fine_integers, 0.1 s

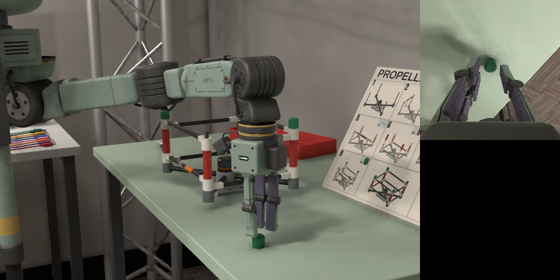R 372 -670 44, 0 0 -100, -95 -30 1, 32. Base. Camera -239 -1395 389, 57 80 -21, 81 -58 -3
37163,-66994,4382,25271,-18590,-47,3182,0,0,0

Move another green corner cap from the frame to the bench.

37810,-66513,9282,25123,-18822,86,3582,0,0,0
